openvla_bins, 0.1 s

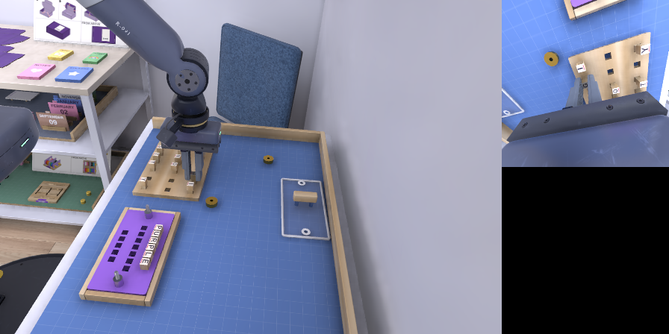R -122 14 753, -6 80 59, -100 -9 3, 12. Base. Camera 518, 5 -80 -60

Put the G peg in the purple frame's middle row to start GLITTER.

127 122 119 128 128 128 0 128 128 128
